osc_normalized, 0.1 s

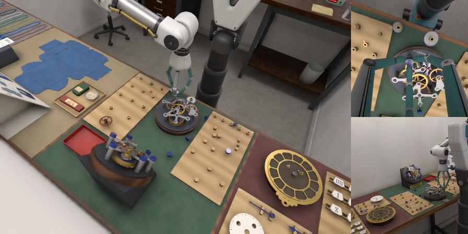R 275 -80 939, 0 0 -100, 25 97 0, 18, tips 0 -15 200, 14 8 200, -13 7 200. Camera 827 175 1547, -56 -25 -79, -50 86 8

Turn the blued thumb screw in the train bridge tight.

[0.000, 0.000, 0.000, 0.000, 0.000, 0.000, 0.97, 0.000, 0.000, 0.000, 0.016, 0.008, 0.001, -0.018, 0.015, 0.001]
